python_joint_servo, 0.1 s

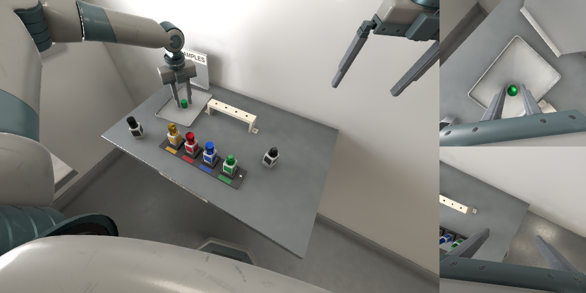R joints 120 42 -103 101 -68 93 -124, 583 -242 268, 0 0 -100, 0 -100 0, 128. L joints 105 41 -123 88 103 -68 81, 669 315 29, 0 0 -100, 63 -77 0, 41. Torso joints 673. Base. Camera 127 18 537, 56 14 -81, 25 -97 0
right.servo_j([2.090, 0.739, -1.804, 1.759, -1.180, 1.624, -2.156])
right.gripper.move(0.128)
left.servo_j([1.836, 0.711, -2.147, 1.535, 1.796, -1.180, 1.407])
left.gripper.move(0.041)
torso.move(0.673)
base.move(0.000, 0.000, 0.000)

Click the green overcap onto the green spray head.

left.servo_j([1.836, 0.711, -2.147, 1.533, 1.797, -1.181, 1.406])
left.gripper.move(0.001)
